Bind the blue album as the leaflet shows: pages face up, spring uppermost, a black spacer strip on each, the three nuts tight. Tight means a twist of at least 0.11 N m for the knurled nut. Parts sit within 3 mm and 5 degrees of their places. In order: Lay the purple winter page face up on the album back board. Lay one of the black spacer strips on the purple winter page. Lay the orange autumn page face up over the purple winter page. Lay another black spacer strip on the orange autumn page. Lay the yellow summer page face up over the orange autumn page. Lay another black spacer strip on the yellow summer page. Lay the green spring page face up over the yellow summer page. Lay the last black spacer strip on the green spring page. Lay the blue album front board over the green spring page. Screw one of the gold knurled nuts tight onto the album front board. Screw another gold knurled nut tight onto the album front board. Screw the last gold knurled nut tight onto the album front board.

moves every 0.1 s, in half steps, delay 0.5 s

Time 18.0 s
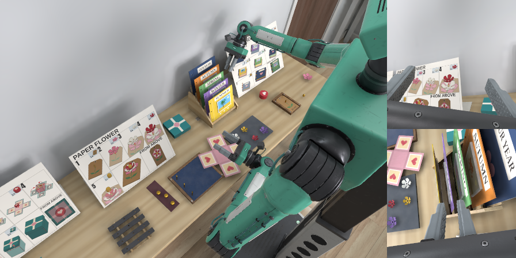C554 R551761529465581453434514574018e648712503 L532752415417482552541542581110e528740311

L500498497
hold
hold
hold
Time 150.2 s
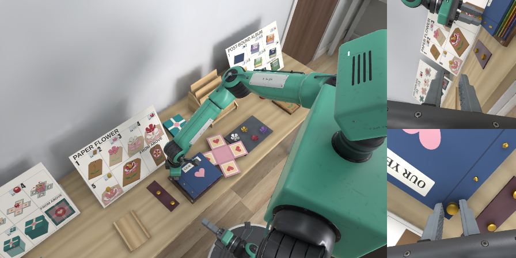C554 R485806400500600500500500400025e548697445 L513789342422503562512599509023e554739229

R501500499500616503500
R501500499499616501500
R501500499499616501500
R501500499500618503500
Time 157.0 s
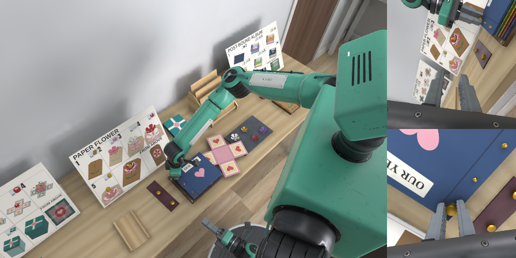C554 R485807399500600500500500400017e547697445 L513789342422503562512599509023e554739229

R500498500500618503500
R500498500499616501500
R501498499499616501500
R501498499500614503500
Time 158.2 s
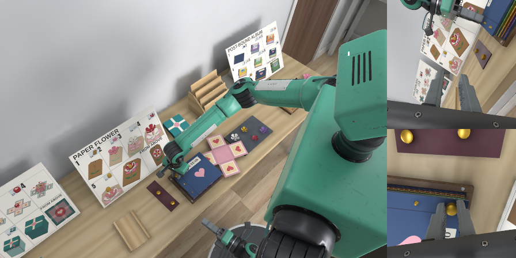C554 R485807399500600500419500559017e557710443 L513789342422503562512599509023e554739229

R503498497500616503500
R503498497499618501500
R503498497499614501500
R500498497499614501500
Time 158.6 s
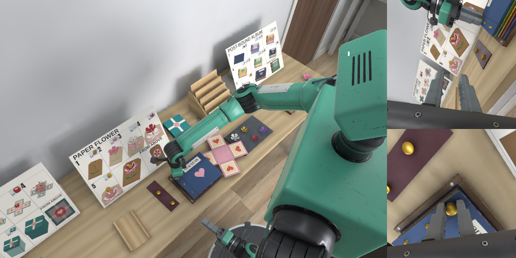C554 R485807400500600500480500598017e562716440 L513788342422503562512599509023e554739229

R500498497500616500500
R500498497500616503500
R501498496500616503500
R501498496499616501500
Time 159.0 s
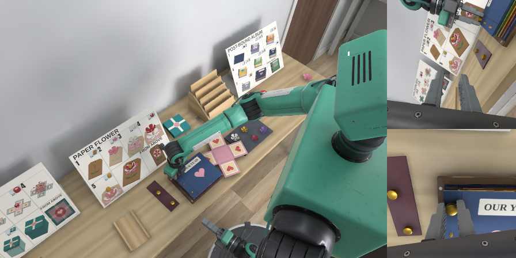C554 R485807400500600500568500573017e567723436 L513789342422503562512599509023e554739229

R500498494499608501510
R498498496499570501508
R498498496500522500500
R501500501500462500500
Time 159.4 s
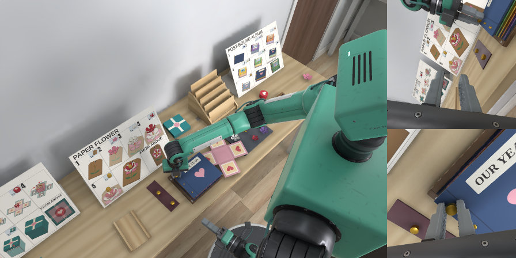C554 R485807400500600500599500511017e571729430 L514788342422503562512599509023e554739229

R503498500500416500500
R503498503500396500500
R503498500500392500500
R503498500500392500500
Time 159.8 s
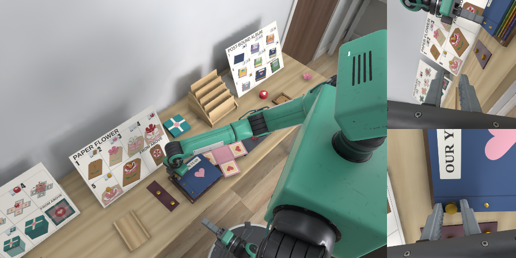C554 R485807399500600500575500434025e574734423 L513788342422503562512599509023e554739229

R501498499500392500500
R501498501500392500500
R501498501501394499500
R501498499501392499500
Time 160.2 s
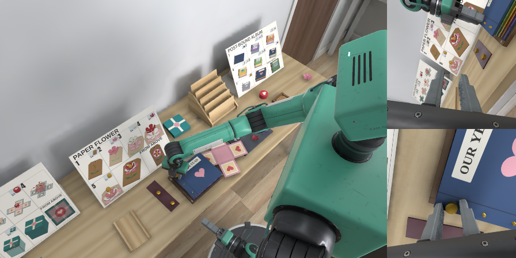C554 R485807399500600500597500475025e572731428 L513789342422503562512599509023e554739229

R503498500499390499500
R503498500499392499500
R501496501500394500500
R501498499500392500500
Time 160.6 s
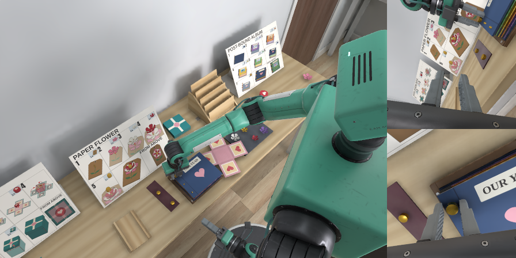C554 R485807399499600500587501550025e568725434 L513789342422503562512599509023e554739229

R503498500499392499500
R503498500500392497500
R500498500500392500500
R501498499500392500500
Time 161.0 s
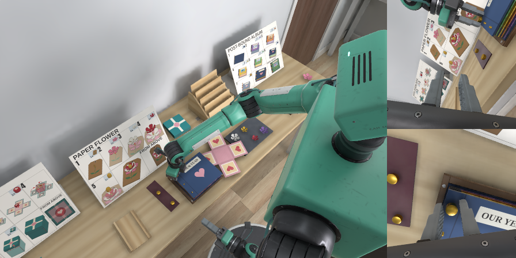C554 R485807399500600500526500597025e564719439 L513789342422503562512599509023e554739229

R501498499500394500500
R501498499501392499500
R501498499500392497500
R501496501499392499500
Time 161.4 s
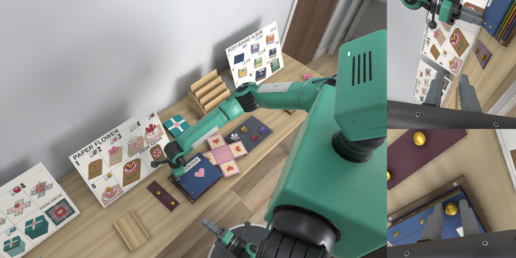C554 R485807399500600500460500592025e560713442 L513789342422503562512599509023e554739229

R501498501499392499500
R501498501500392500500
R501498499500392500500
R503498500500394500500
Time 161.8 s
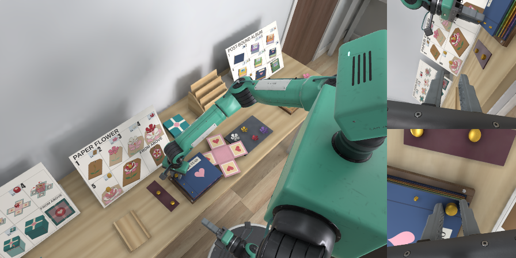C554 R485807399499600500404499527025e556708444 L513789342422503562512599509023e554739229

R501498499501392499500
R501498499501392499500
R501496499501398499500
R503498500500436500500
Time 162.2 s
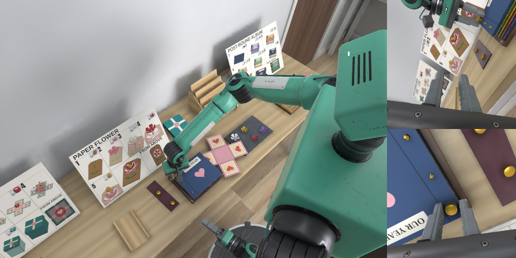C554 R485807399500600500408500460025e552703445 L513789342422503562512599509023e554739229

R503498500499476499500
hold
R501498501500500500500
R500498500501500501475
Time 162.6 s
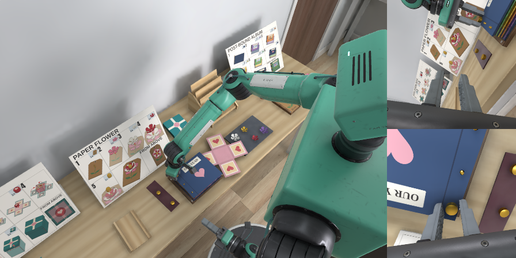C554 R485807399499600500471500404025e548698445 L513789342422503562512599509023e554739229

hold
R501496499
hold
R501496499500508500500
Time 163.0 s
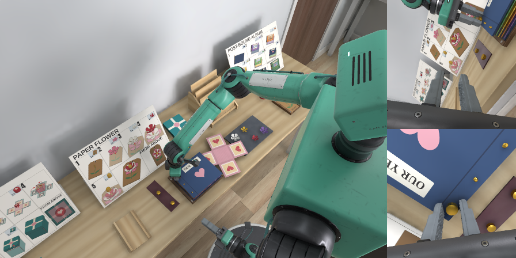C554 R485807399500600500500500400025e547697445 L513788342422503562512599509023e554739229

R501496499500546500500
R501496499499590501500
R501498499499612501500
R501498499499616501500
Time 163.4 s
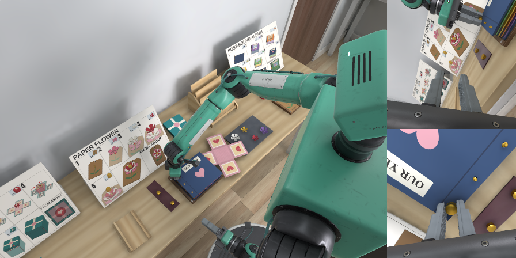C554 R485807399500600500500500400017e547697445 L513789342422503562512599509023e554739229

R501498499500614503500
R501496499500616503500
R503498497499618501500
R501498499499616501500
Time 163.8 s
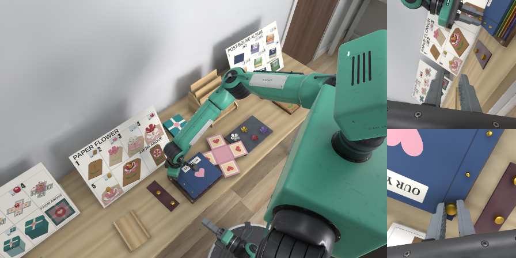C554 R485807399500600500468500405017e548698445 L513788342422503562512599509023e554739229

R501498499499614501500
R500498497500616503500
R500498497500618503500
R500498497500616503500
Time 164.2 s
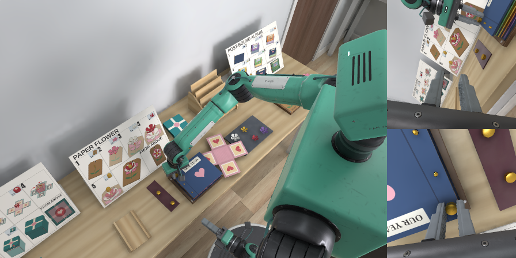C554 R485807399500600500408500460017e552703445 L513789342422503562512599509023e554739229

R500498497500614503500
R500498497500616503500
R500498497500616503500
R500498497500616503500
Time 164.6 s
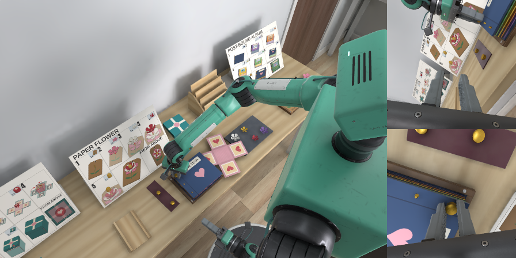C554 R485807400500600500409500541017e556709444 L513788342422503562512599509023e554739229

R500498497501616501500
R500498497500616500500
R500498497499616501500e522534471
R500498497500616503500
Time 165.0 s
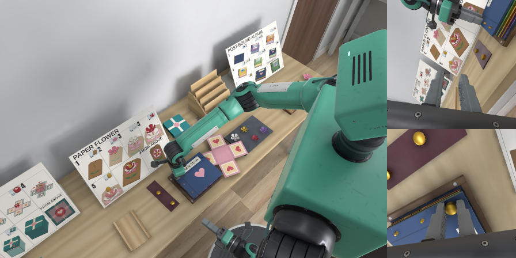C554 R485807400500600500469500595017e561714442 L513789342422503562512599509023e554739229

R500498497500616503500
R500498497500616503500
R500498497499616501500
R500498497499616501500
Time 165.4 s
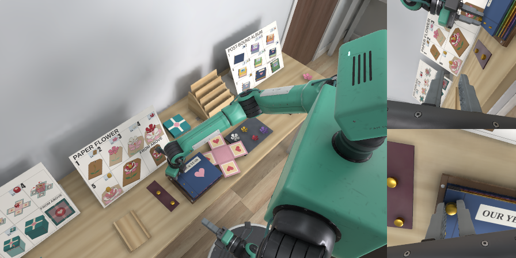C554 R485807399500600500551500586017e565720438 L513788342422503562512599509023e554739229

R500498497499616501500
R500498497500610503510
R500498497501570501508
R501498496500520500500
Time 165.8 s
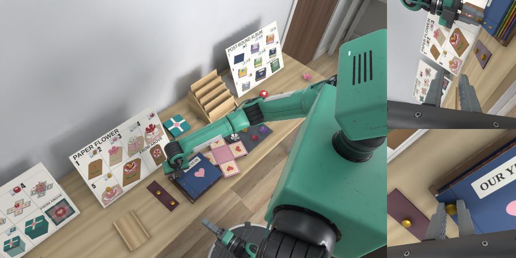C554 R485807400500600500598500521017e570727432 L513789342422503562512599509023e554739229

R501498499500462500500
R501500501500418500500
R501500501500396500500
R503498500499392499500
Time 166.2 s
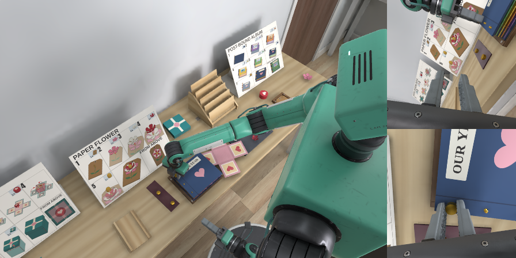C554 R485807400500600500587500450017e573733425 L513789342422503562512599509023e554739229

R503498500500392500500
R503498500500394500500
R503498500500392500500
R501496501501392499500
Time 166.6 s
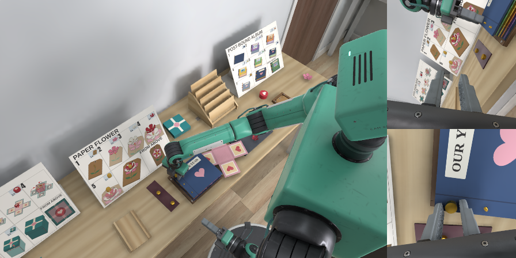C554 R485807399500600500590500457025e572732426 L513789342422503562512599509023e554739229

R503498500501390499500
R501498499499392499500
R503498500499392499500
R501498501500394500500
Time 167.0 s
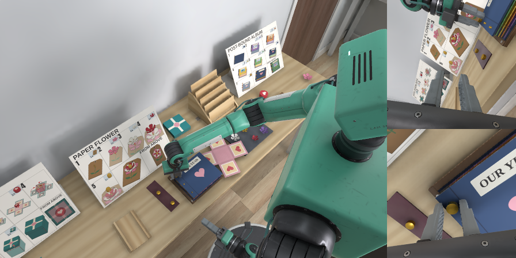C554 R485807399499600500597501523025e569726433 L513789342422503562512599509023e554739229

R503498500500392500500
R501498499499392499500
R500496500501392499500
R500498500501392499500
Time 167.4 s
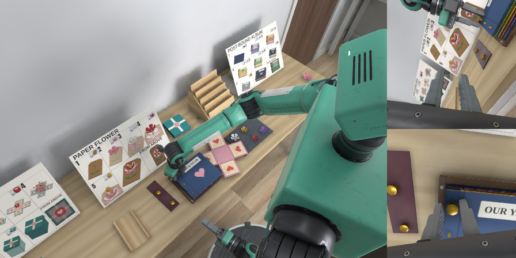C554 R485807399500600500544500590025e565720438 L513789342422503562512599509023e554739229

R503498500499392499500
R503498500499390499500
R503498500500392500500
R501498499500392500500
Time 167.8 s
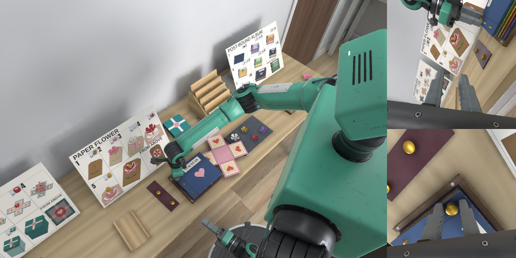C554 R485807399499600500478500598025e561714441 L513789342422503562512599509023e554739229

R500498500500392500500
R503498500501394499500
R503498500501392499500
R501498499500392497500
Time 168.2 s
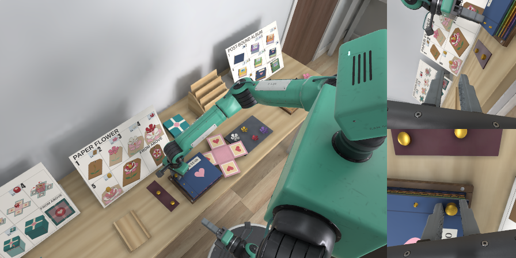C554 R485807399500600500411500545025e556709443 L513789342422503562512599509023e554739229

R501498499499392499500
R501496499500392500500
R501496501500392500500
R501498499501398499500
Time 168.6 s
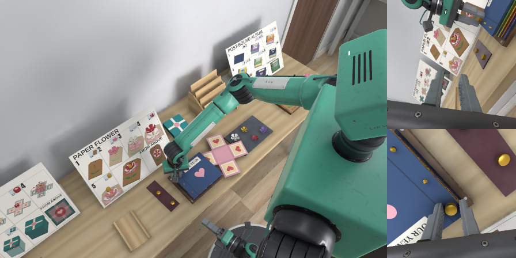C554 R485807399499600500405499470025e553704444 L513789342422503562512599509023e554739229

R503498500501436499500
R503498500500476500500
hold
R503498500500500500500
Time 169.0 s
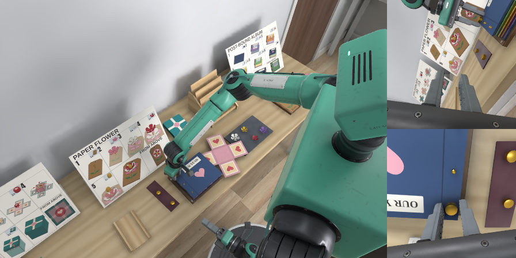C554 R485807399499600500453499412025e549699445 L513789342422503562512599509023e554739229

R501498499500500500475
hold
hold
hold
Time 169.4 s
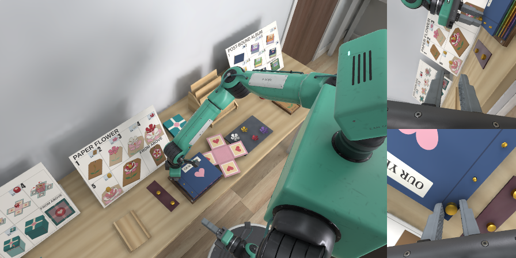C554 R485807399499600500500500400025e547697445 L513789342422503562512599509023e554739229

R501498499500508500500
R501498499500546500500
R501498499500586500500
R501498499500606500500
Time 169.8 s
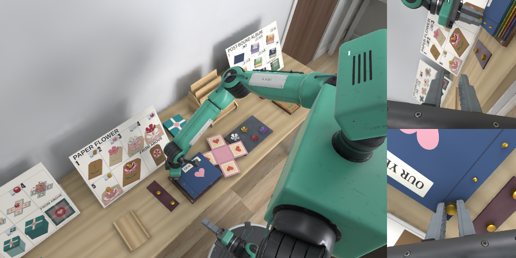C554 R485807399499600500500500400017e547697445 L513788342422503562512599509023e554739229

R501498499500610503500
R501498499500612503500
R501498499499610501500
R501498499499612501500
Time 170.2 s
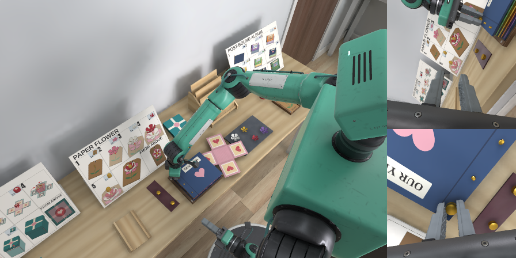C554 R485807399500600500487500401016e547697445 L513789342422503562512599509023e554739229

R501498499499612501500
R501498499500612503500
R501498499500614503500
R500498497500612503500
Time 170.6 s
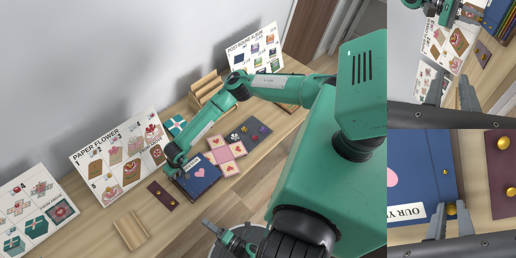C554 R485807399500600500421500438016e551702445 L513788342422503562512599509023e554739229

R500498497500612503500
R500498497500612503500
R500498497500612503500
R500498497499612501500
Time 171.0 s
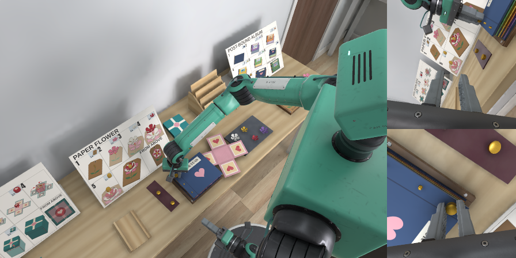C554 R485807399500600500401500514016e555706444 L513788342422503562512599509023e554739229

R500498497499610501500
R500498497499612501500
R500498497501612501500
R500498497501612501500
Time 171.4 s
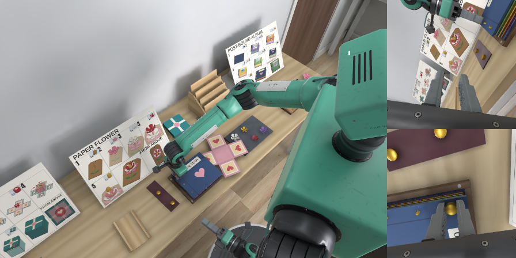C554 R485807399500600500441500581016e559712442 L514789342422503562512599509023e554739229

R501498496499612501500
R501498496499614501500e523536472
R501498496500614503500
R501498496500612503500
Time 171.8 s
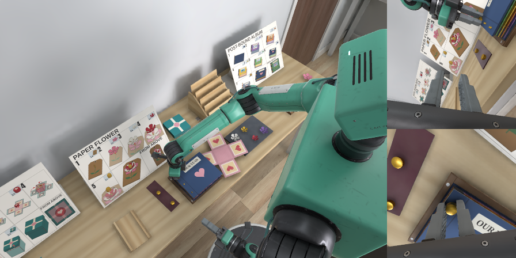C554 R485807399500600500517500598016e563717440 L513788342422503562512599509023e554739229

R501498496499612501500
R500498497500612500500
R500498497500612500500
R500498497500614503500
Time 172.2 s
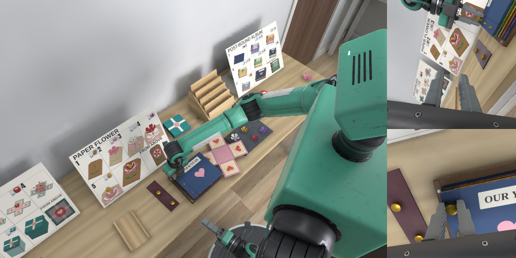C554 R485807400500600500583500555017e567724435 L513789342422503562512599509023e554739229

R501498499500604503500
R501500499500568500500
hold
hold
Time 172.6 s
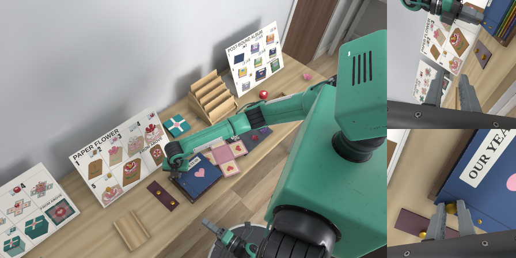C554 R485807399500600500598500479018e571730429 L513788342422503562512599509023e554739229

hold
R503500497500518500500
R503500497500534500500
R503500497500528500500
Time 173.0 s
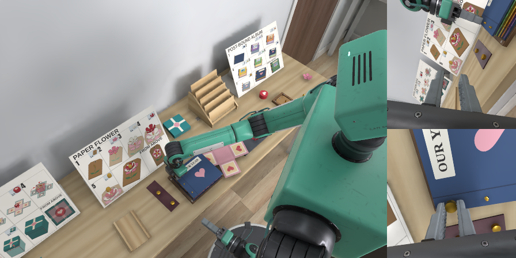C554 R485807399499600500562500422017e574735422 L513788342422503562512599509023e554739229

hold
hold
R504498498500502500510
hold
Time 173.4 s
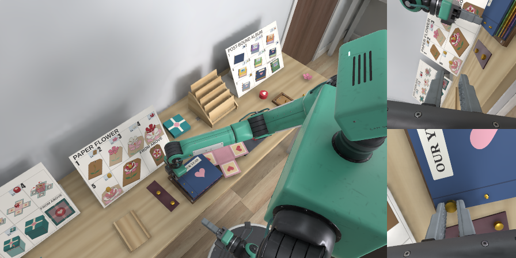C554 R485807399500600500558500418017e574735421 L513789342422503562512599509023e554739229

hold
R500498500
R500496500499500501513
R500478500499496501500
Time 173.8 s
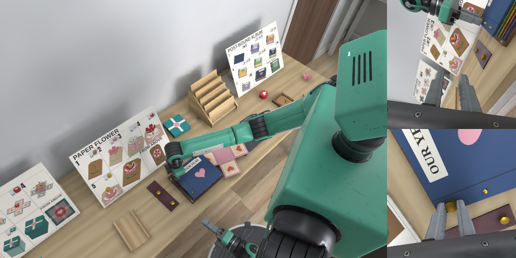C554 R485807399500600500547500412017e575736420 L513789342422503562512599509023e554739229

R501462499500490500500
R501462493500474500500
R501474484500456500500
R501486479501434499500
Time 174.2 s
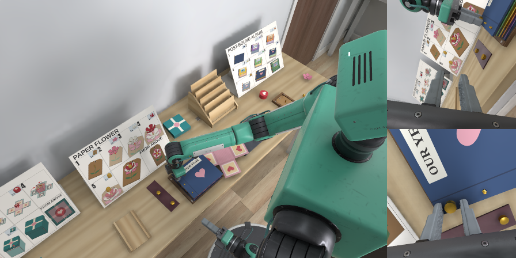C554 R485807399500600500546500411027e575736420 L513788342422503562512599509023e554739229

R498496476501420499500
R498502473500410500500
R498502470500404500500
R498502468500402500500
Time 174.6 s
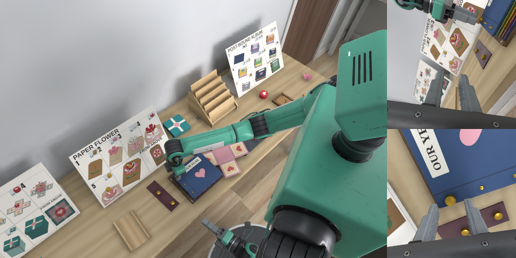C554 R485801399499600500554500416040e575735422 L513788342422503562512599509023e554739229

R496502469499402499500
R496502469499402499500
R496500469500400500500
R498500468500400500500
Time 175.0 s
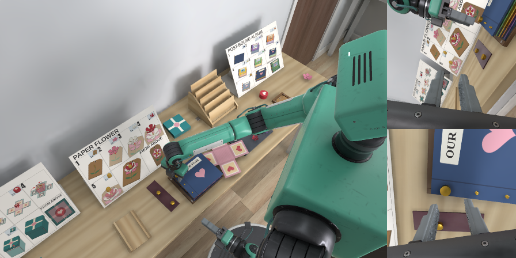C554 R484800394500600500590500456040e571731426 L513789342422503562512599509023e554739229

R499502469501402499500
R498502468501402499500
R496502469499402499500
R496500469499400499500
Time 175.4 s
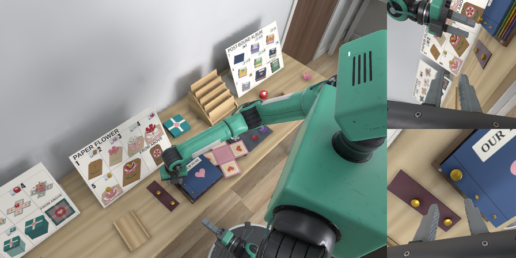C554 R484801387500600500597500525040e565727429 L513789342422503562512599509023e554739229

R498502470500402500500
R498502470500406500500
R498502473499412499500
R498506476499426499500
